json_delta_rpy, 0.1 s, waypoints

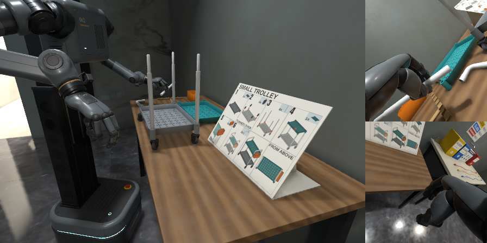R 396 -449 174, -1 0 -100, 97 -26 -1, 50, tips 17 13 123, 27 80 125, 6 80 125, -13 40 66. L 324 475 121, 60 11 -79, -80 13 -59, 10, tips 16 -34 123, 25 -60 125, 6 -61 124, -14 -42 56. Base. Camera 707 -908 413, -17 92 -35, 98 18 0

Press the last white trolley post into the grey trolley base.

{"right": {"position": {"x": 0.5, "y": -0.4, "z": 0.2}, "thumb": {"thumb_x": 0.0, "thumb_y": -0.4, "thumb_z": 0.0}, "index": {"index_x": -0.1, "index_y": 0.1, "index_z": 0.0}, "middle": {"middle_x": 0.0, "middle_y": -0.1, "middle_z": 0.4}, "ring": {"ring_x": -0.3, "ring_y": 0.7, "ring_z": -0.7}}, "left": {"position": {"x": -2.9, "y": -22.7, "z": 5.9}, "rotation": {"roll": 3.4, "pitch": -5.4, "yaw": -7.2}, "grip": 0.00, "thumb": {"thumb_x": 5.5, "thumb_y": -33.6, "thumb_z": -16.3}, "index": {"index_x": -2.0, "index_y": 18.5, "index_z": -7.6}, "middle": {"middle_x": 0.0, "middle_y": 15.1, "middle_z": -7.9}, "ring": {"ring_x": 0.1, "ring_y": 0.0, "ring_z": -0.1}}}
